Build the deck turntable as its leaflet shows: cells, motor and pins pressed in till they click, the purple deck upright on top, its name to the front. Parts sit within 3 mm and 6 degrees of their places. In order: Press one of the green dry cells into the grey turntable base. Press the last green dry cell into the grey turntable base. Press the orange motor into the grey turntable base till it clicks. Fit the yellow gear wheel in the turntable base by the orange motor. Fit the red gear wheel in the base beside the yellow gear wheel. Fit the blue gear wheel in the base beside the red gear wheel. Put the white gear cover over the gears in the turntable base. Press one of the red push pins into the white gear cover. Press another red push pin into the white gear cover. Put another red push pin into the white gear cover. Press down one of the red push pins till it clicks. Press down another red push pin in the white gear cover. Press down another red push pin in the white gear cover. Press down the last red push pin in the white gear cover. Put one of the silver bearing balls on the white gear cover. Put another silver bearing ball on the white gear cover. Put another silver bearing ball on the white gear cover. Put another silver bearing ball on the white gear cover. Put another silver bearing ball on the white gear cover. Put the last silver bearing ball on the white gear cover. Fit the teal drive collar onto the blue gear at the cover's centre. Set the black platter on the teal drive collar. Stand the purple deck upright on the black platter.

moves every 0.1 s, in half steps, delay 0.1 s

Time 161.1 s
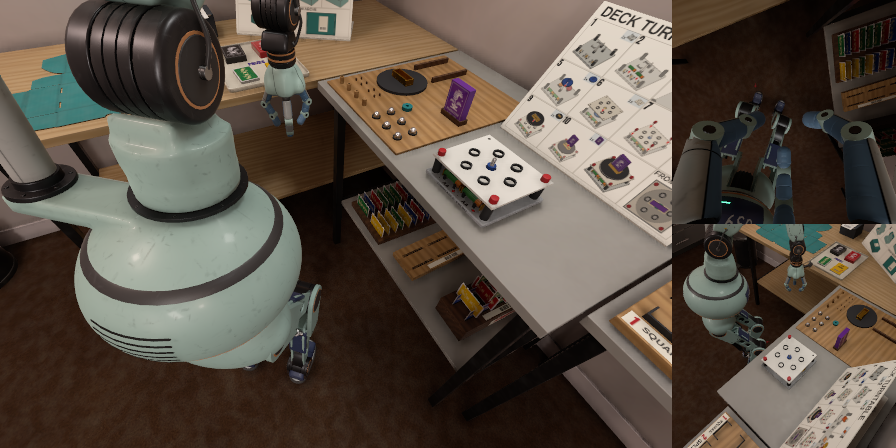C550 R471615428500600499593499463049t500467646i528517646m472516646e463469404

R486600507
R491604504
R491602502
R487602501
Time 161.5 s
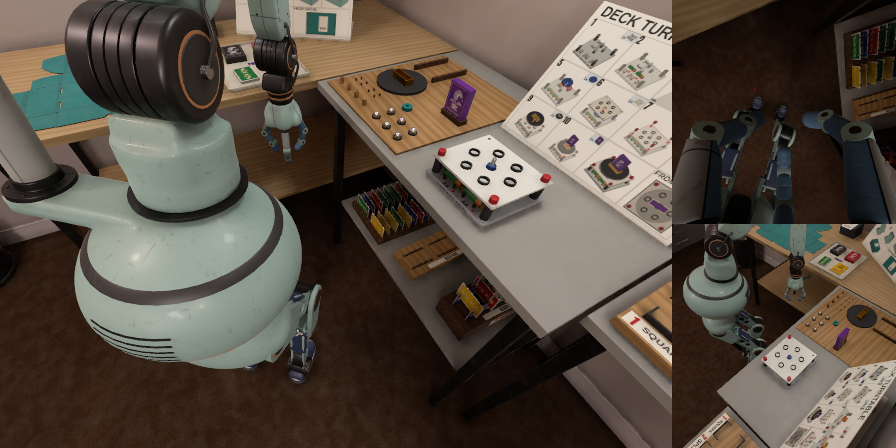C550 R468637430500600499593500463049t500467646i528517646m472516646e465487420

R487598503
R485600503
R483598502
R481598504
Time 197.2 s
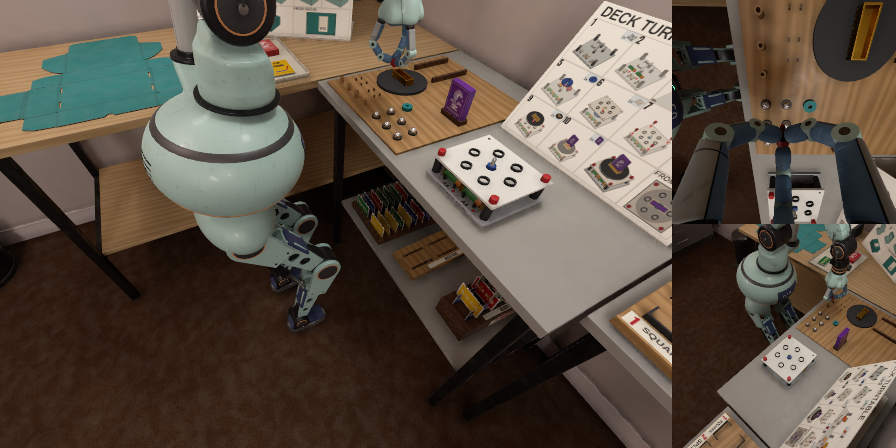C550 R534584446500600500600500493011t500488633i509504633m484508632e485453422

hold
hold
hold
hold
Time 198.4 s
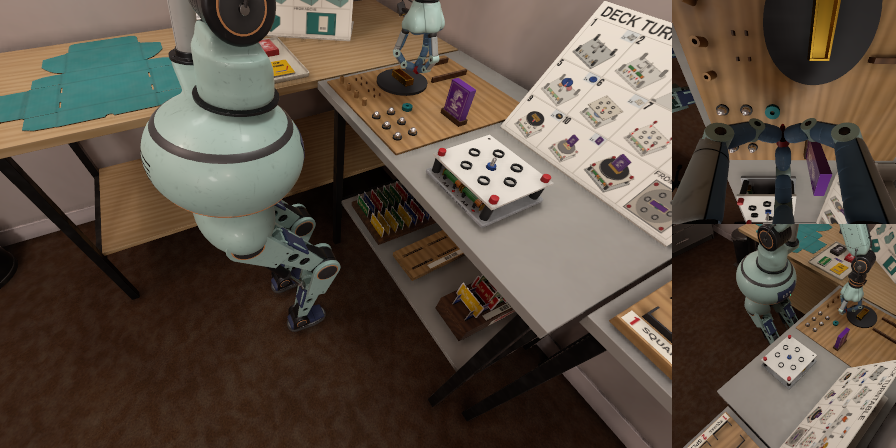C550 R553594457504600492600496494011t500488633i509504633m484508632e503464434

R587546551491500494500
R585546551491498494500
R579546549491498494500
R570544543494500492500
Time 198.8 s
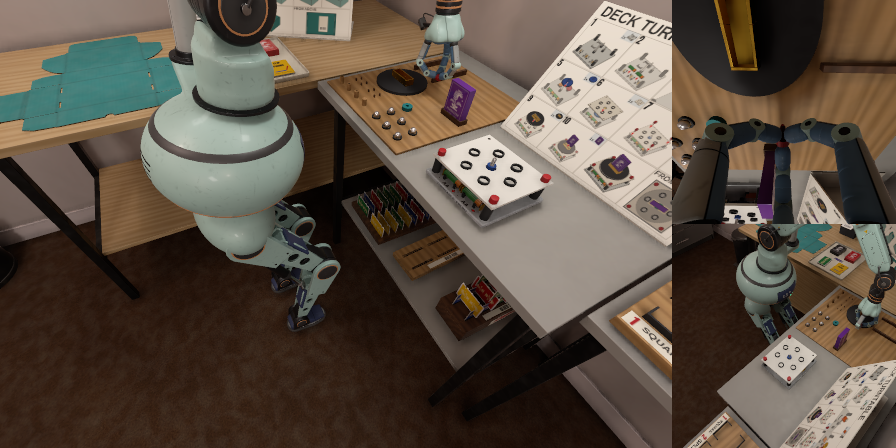C550 R572604468507599484600492495011t500488632i509504632m484508632e517480445

R552536531496500493500
R532526520497500495500
R514514509
Rt500502498i499500499m503498498
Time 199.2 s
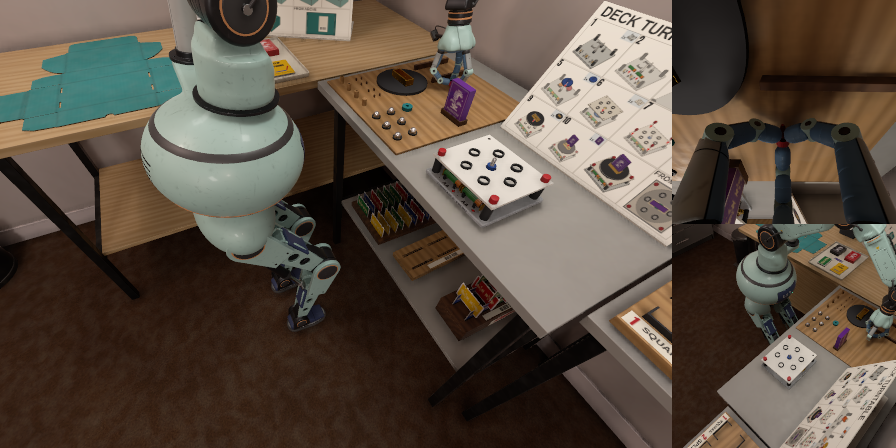C550 R584612475510597479599489495011t500488632i509504632m484508632e524493451

R500500500
hold
Rt500503498
R500504498500498500500
R499508498
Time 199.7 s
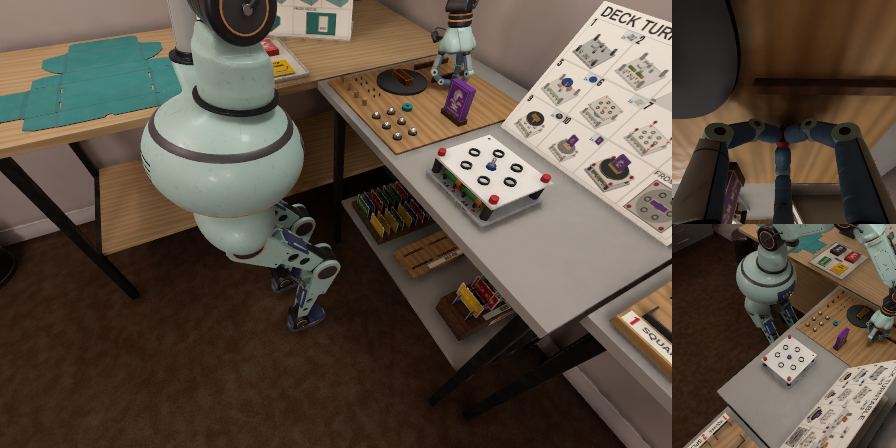C550 R584613475511597480599488495011t500488632i509504632m484508632e524494452

R498508500
R500506500
hold
hold
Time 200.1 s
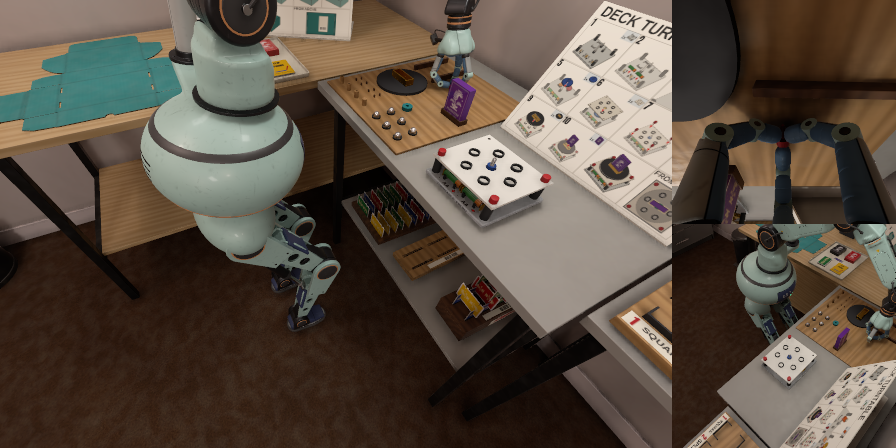C550 R584614475511597480599488496011t500488632i509504632m484508632e524495452

hold
hold
hold
R498498500
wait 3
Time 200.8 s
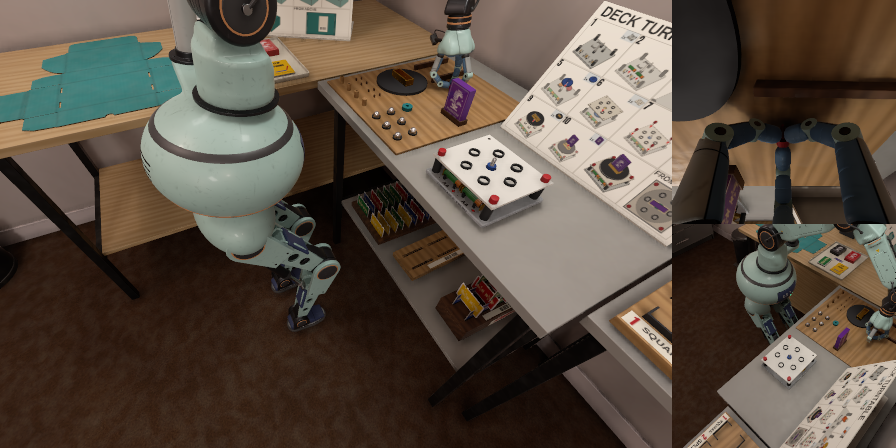C550 R584614475511597480599488496011t500488632i509504632m484508632e524494452

Rt500501499i499500500m502499499
Rt500499500i499500500m501500500
Rt500498500i502501500m498501500
Rt500496500i504503500m496502500
Rt500488500i512508499m490506500
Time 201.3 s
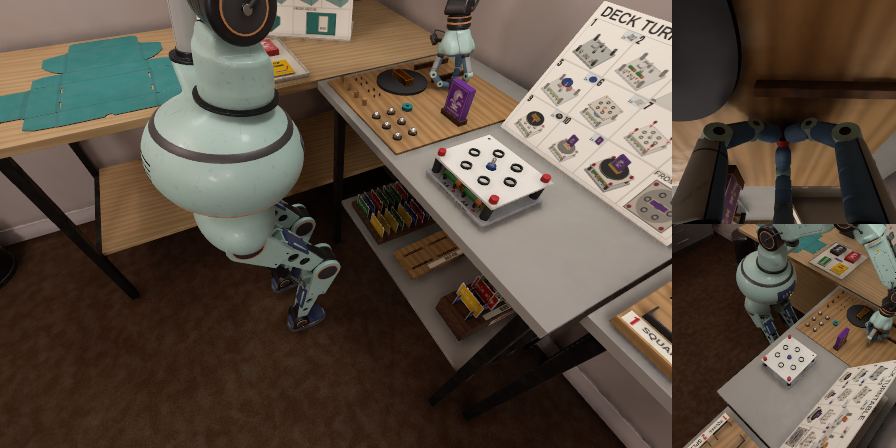C550 R584614475511597480599488496013t500487632i510504632m483509632e524494452

Rt500487501i513508500
Rm497503501
Rt500496500i505503501
hold
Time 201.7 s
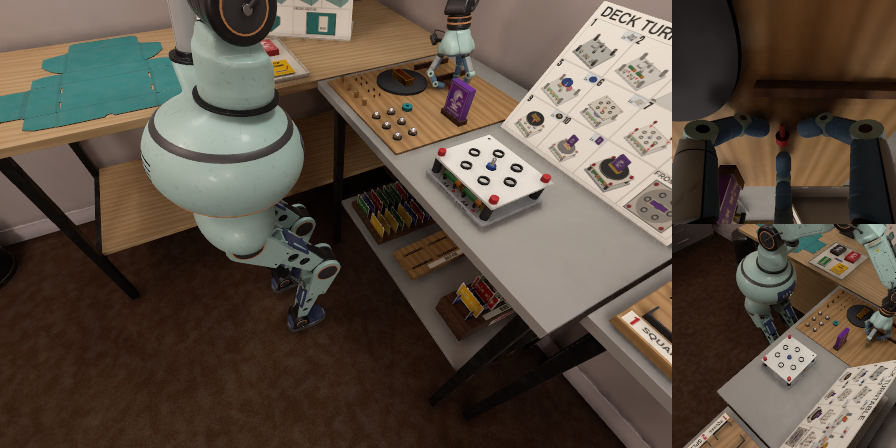C550 R584614475511597480599488496038t500474633i523512632m475514632e524494452

hold
R500496502i500501500
R500488502
R500476502502496500500
R499462498507490497500
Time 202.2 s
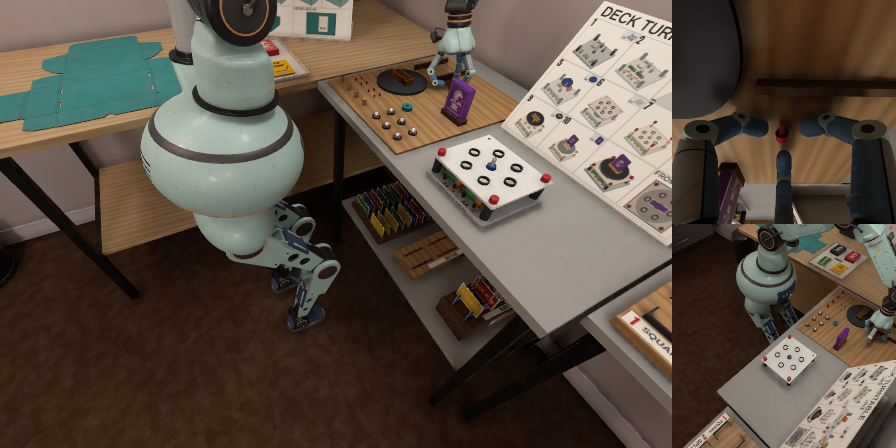C550 R584612475511597480599488497039t500473633i523513633m476514633e524494452

R499452496511484496500
R501448496517478496500
R501456496520476494500
R501468496519476496500
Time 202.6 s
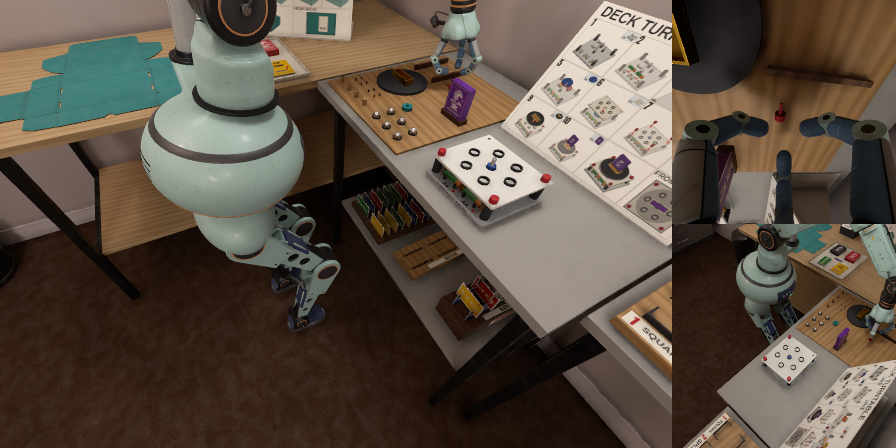C550 R584602475516598492598485509039t500473633i523514633m476514633e520484446

R500480498515482497500
hold
R500500502502498500500
hold
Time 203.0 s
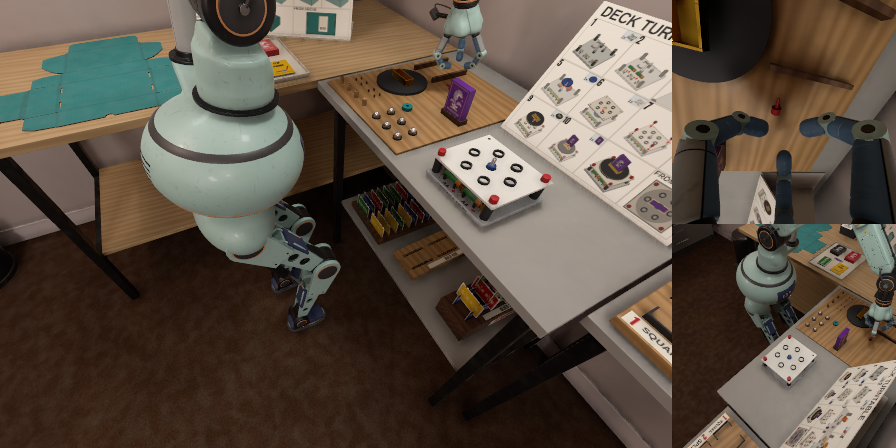C550 R584599475518598502597482518039t500473633i523514633m476514633e517478442

R500500500
hold
Rt500498502i502501502m499501502
Rt500487510i512507510m489507510
Rt500469515i529517515m471516515
Rt500459511i538522511m462522511
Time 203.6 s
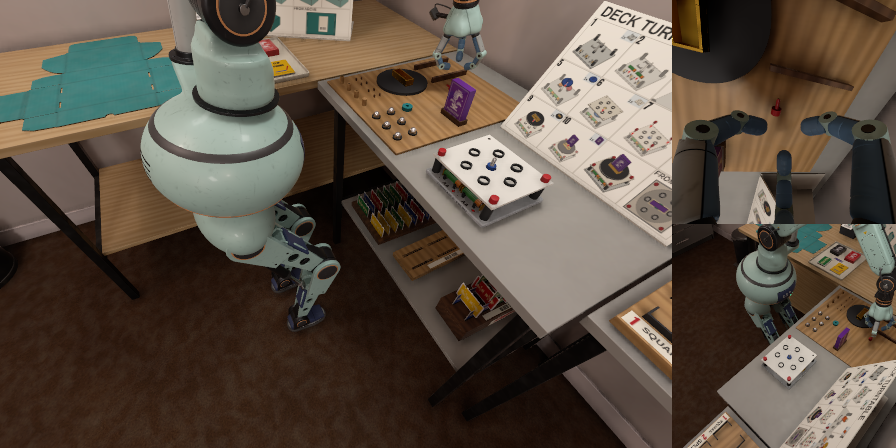C550 R584599475518598502597482518047t500469637i527516637m473516637e517478442

Rt500465503i533519503m466519503
Rt500477498i520512498m480512498
Rt500488498m491505498
Rt500494499
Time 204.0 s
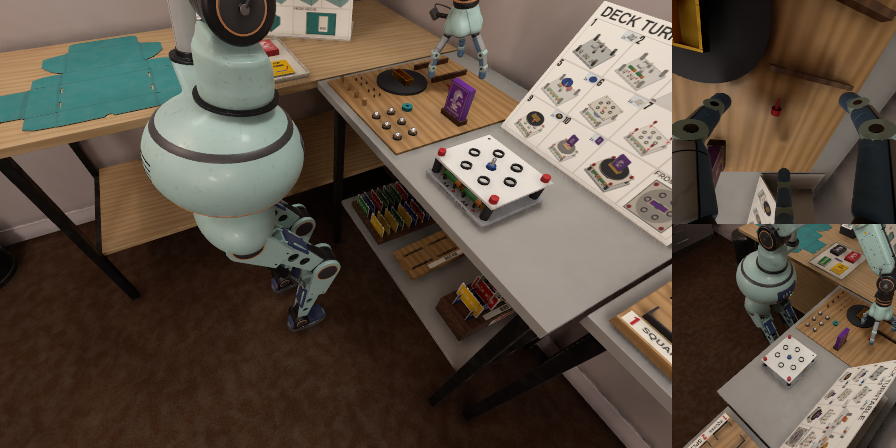C550 R584599475518598502597482518139t500424648i567539647m432539647e517479442

hold
Ri501500500
hold
Rt500511500i490494500m510495500
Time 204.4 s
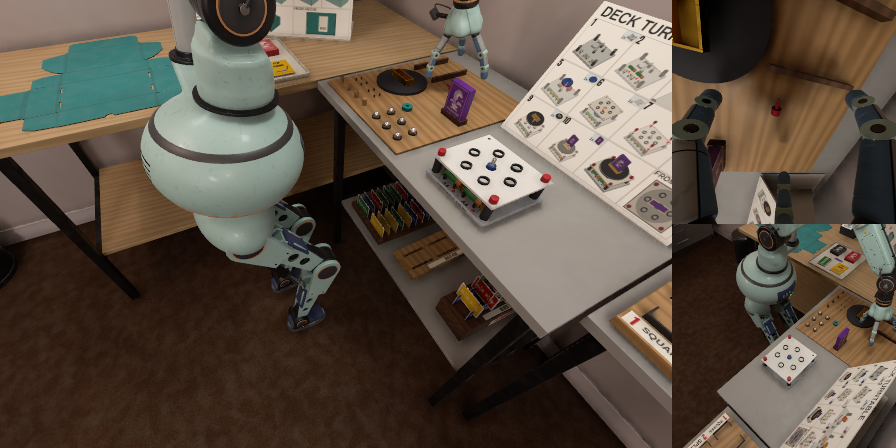C550 R584599475518598502597482518142t500418646i571541646m429541646e517479442

R500500498502496499500t500513500i489493500m511494500
R500502498506492499500t500511500i490494500m510494500
R501504496508490500500t500507500i490494500m509494500
R503504495511486498500t500506500i490494500m510494500
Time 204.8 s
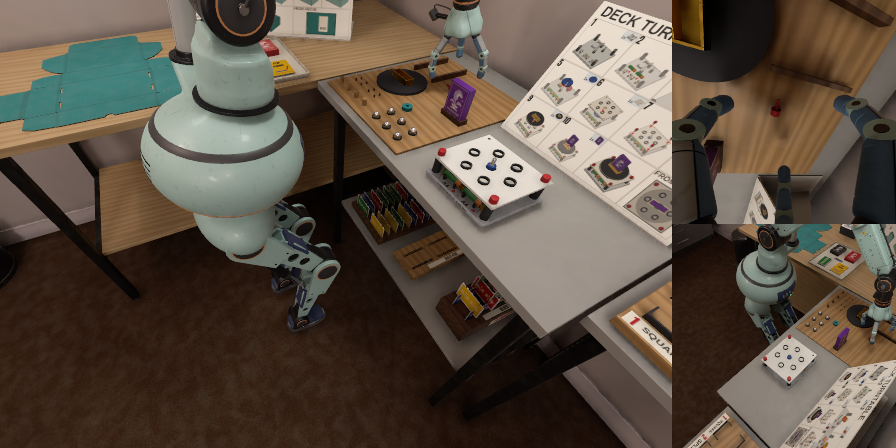C550 R584599475518598506596481521121t500431647i559534647m441534647e517478441

R503504495513484499500t500505500i490494500m510494500
R501506496513484499500t500506500i490494500m510495500
R501506496513484499500t500507500i490494500m510494500
R501504496514484501500t500508500i490494500m510494500
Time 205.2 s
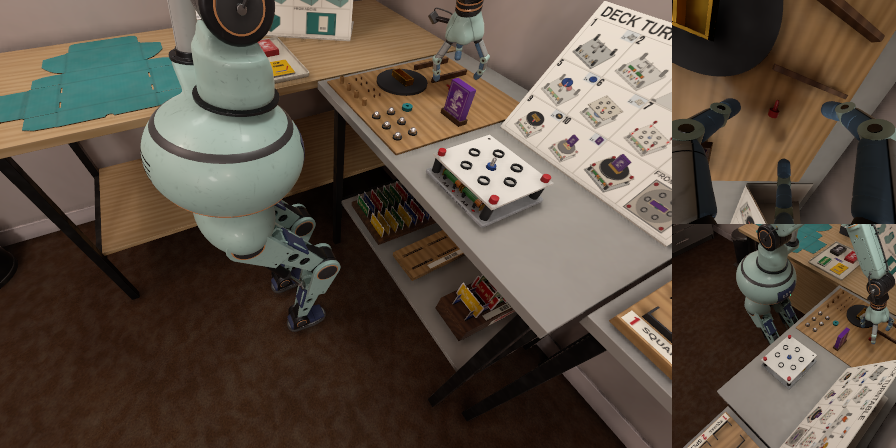C550 R585600474517597517593478530096t500439647i546526647m453527647e518477438

R501504494514484501500t500509500i490494500m510494500
R501506494512484501500t500509500i489494500m510494500
R503506497512484501500t500509500i489494500m511494500
R503506497514484501500t500511500i489494500m511494500
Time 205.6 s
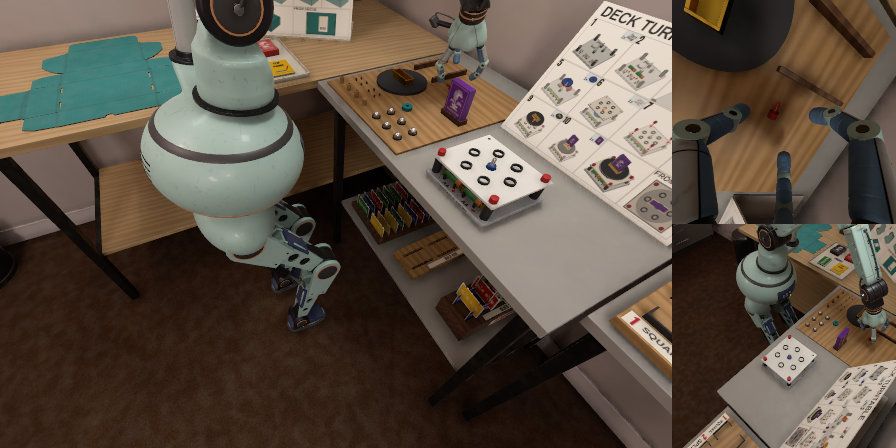C550 R585601473514595528589476539070t500450647i534519647m466520647e520478435

R503504495514484503500t500512500i489494500m511494500
R503504497512484503500t500512500i489494500m511494500
R501506496512484503500t500513500i495497500m505497500
R501506496514484503500t500513500i495497500m505497500
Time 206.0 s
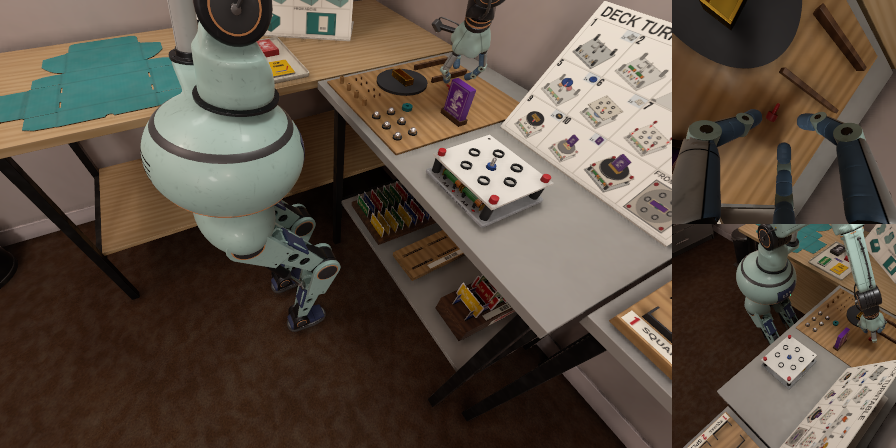C550 R585602473508592538584473547040t500465647i521512647m478513647e523480432

R503506495514484503500t500513500
R503506495514484503500t500503499i493496498m507496498
R501506496511484505500t500504499i499499499m502499499
R501506496511484505500
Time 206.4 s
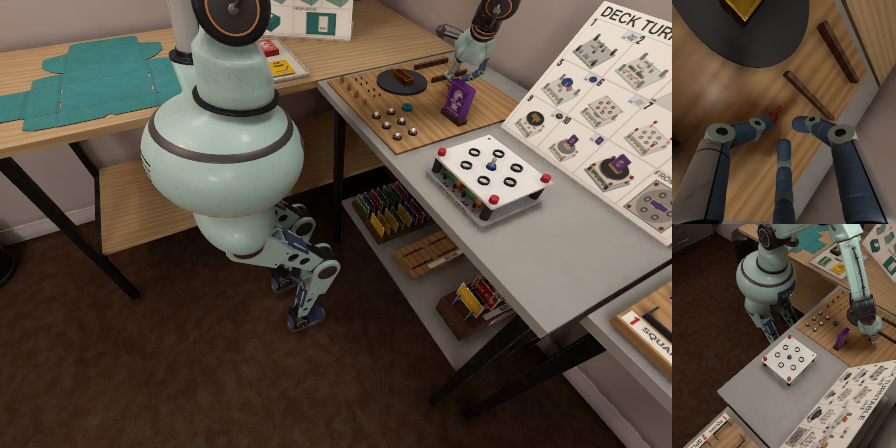C550 R585603472500588548579470554024t500477647i516509646m484510646e527484429

R503506497513484505500t500503500
R503506497513484505500i501501501
R501508496511484505500
R503506497511484507500
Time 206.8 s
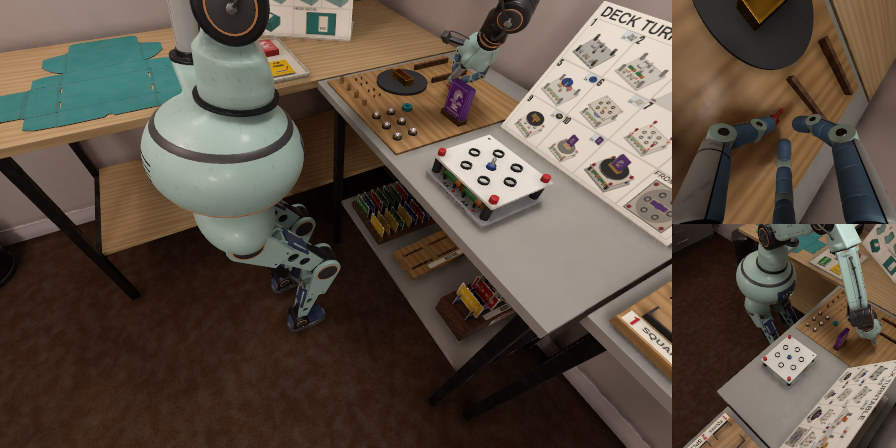C550 R585605472491583555573468561024t500480646i517510647m483510646e531489427

R503506497511484507500
R503508497511484507500
R503508497511484507500
R503508497511484507500
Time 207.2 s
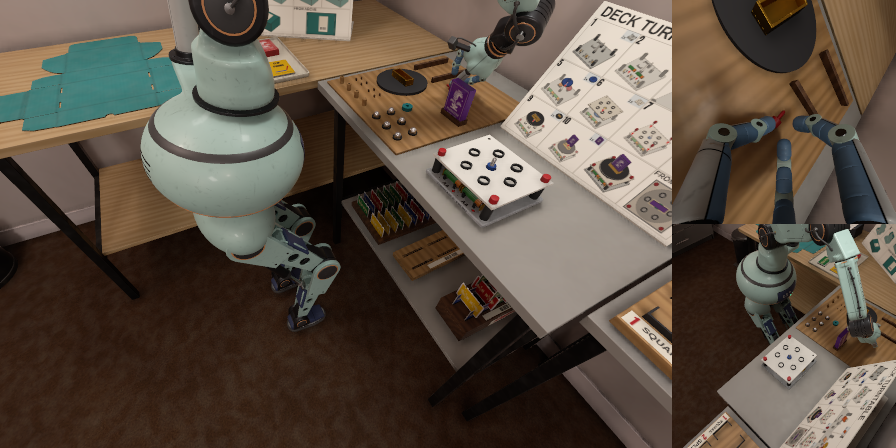C550 R585606471480578560566466567024t500480646i518510647m483510646e536495425

R503506497511486507500
R503506497509488506500
R500506498507490504500
R500504500503494503500
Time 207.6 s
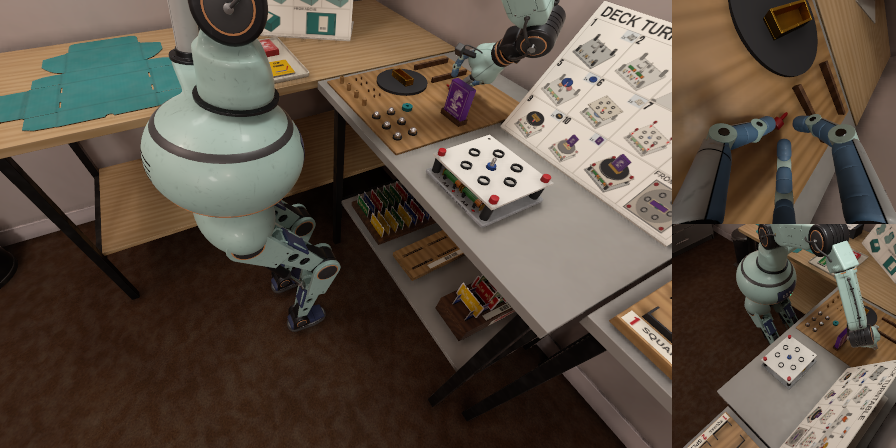C550 R586607470470572562561464571024t500480646i517510647m483510646e540503424

R500502500
hold
hold
hold
R496510509502498500500
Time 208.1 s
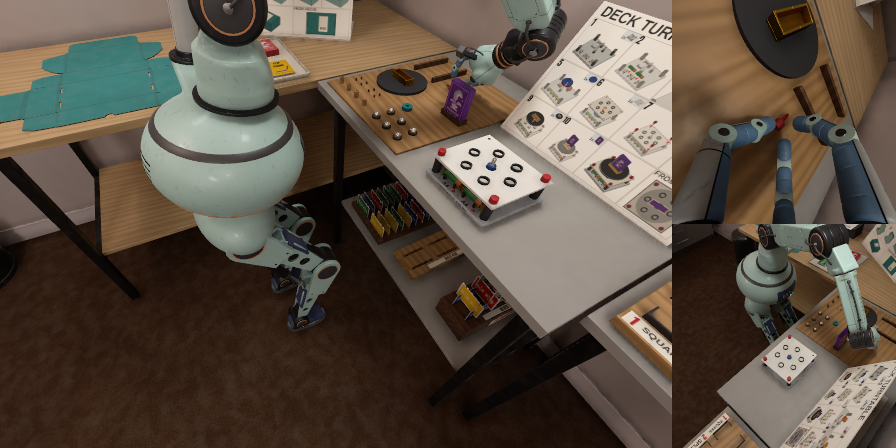C550 R586608470468571563560464571024t500480646i517510647m483510646e541505423

R490518516
R490518516
R492514515
R496508507
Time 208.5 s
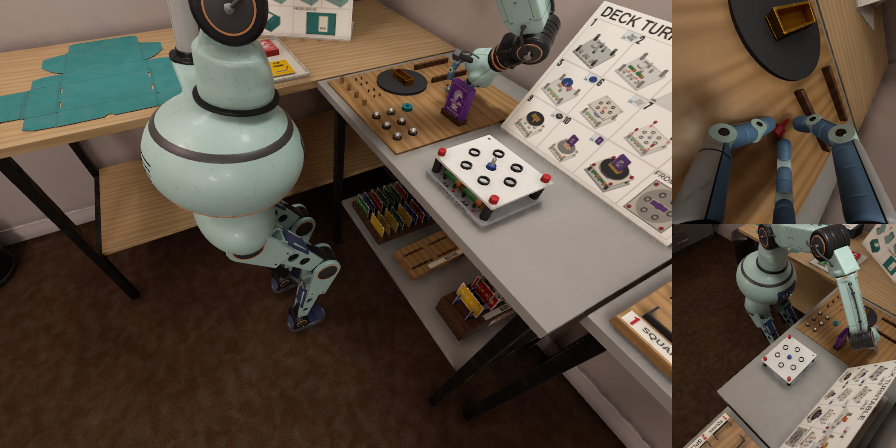C550 R584610473467571563559464572024t500480646i517510647m483510646e542507425

hold
hold
Rt500498501
hold
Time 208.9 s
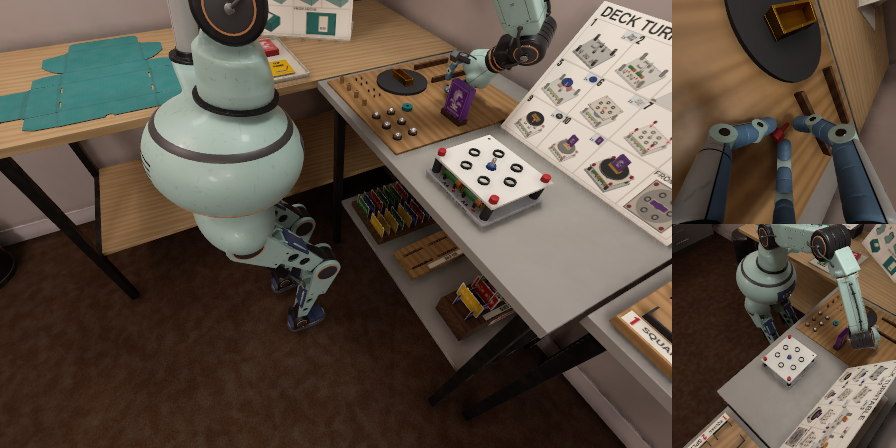C550 R584611474467571563559464572023t500481646i517510647m483510646e542507425

Rt500503501i495497500m503498500
hold
Rt500504500i495497499m504498500
Rt500499500i495497499m499500500
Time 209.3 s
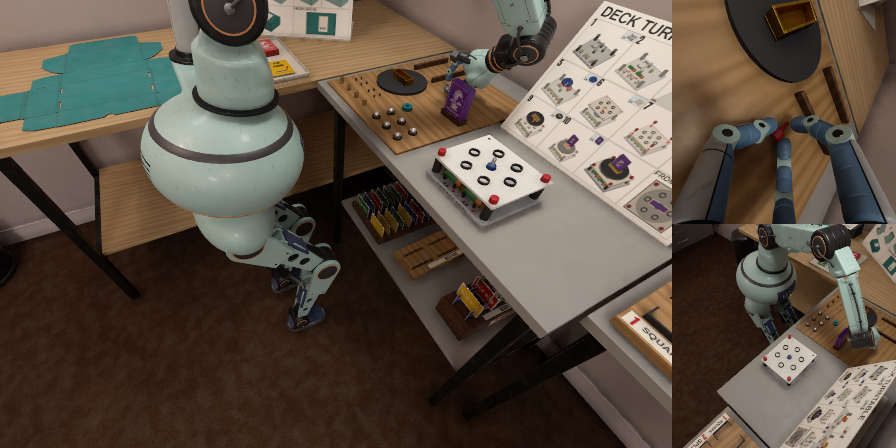C550 R584611474467571563560464572018t500484647i514508647m485509646e542507425

Rt500499500i495497500m499500500
hold
Ri496498500
Ri495497500
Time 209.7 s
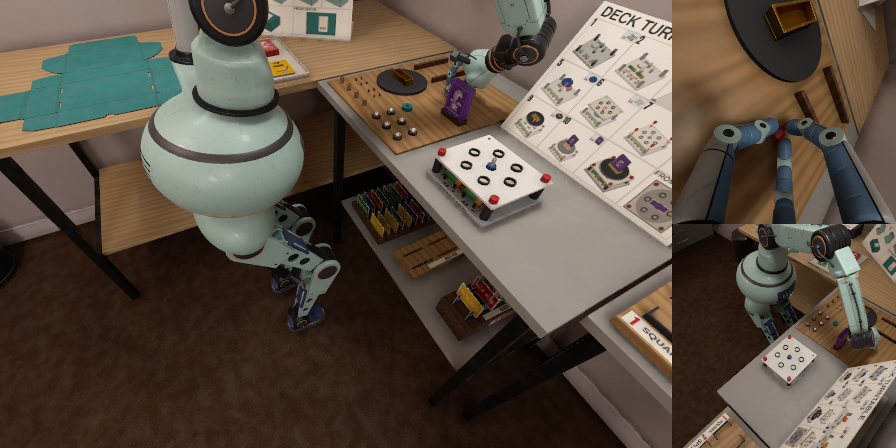C550 R584611474467571563560464572014t500484646i509505647m484510647e542507425

Ri497498500
Rt500503499i496498497m505497498
Rt500505498i495497496m507495497
Rt500506497i494497495m508495496
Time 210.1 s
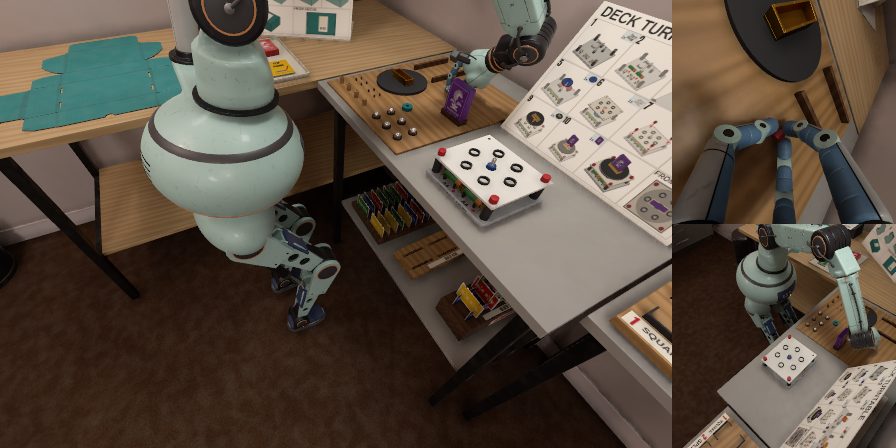C550 R584611474467571563560464572011t500484646i506503647m485509647e542507425

Rt500505498i495497497m506496497
hold
hold
R500484500m506495497
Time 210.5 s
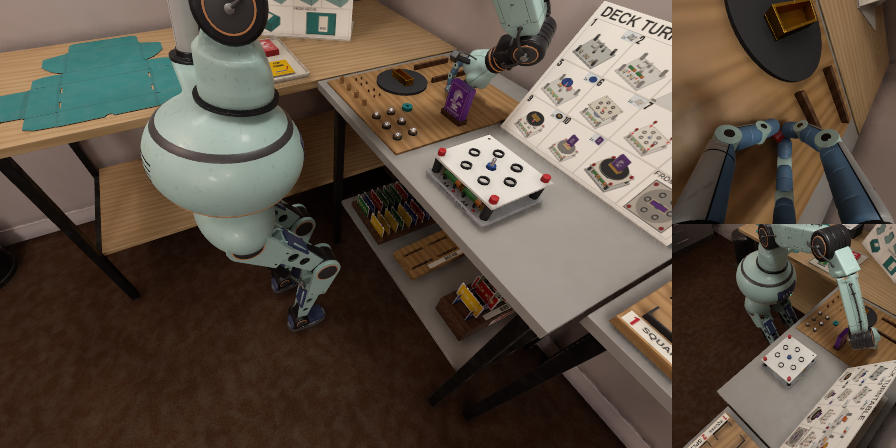C550 R584611474467571563560464572009t500485646i505503645m486509646e542507425

R498464500
R494440490494502499500
R489424479489504495500
R481426467483506492500t500505497
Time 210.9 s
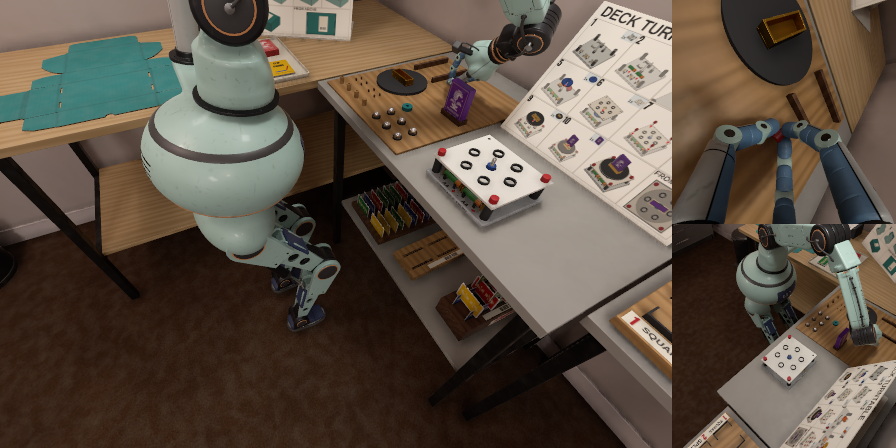C550 R583604473468572562560465572009t500485646i505503645m486509646e539501425

R475440457478506489500
R474454455474508488500t500506497i495497496m508494496
R471468458474508490500t500507497i494496496m509494495
R470478462474508490500i493496496m509493495
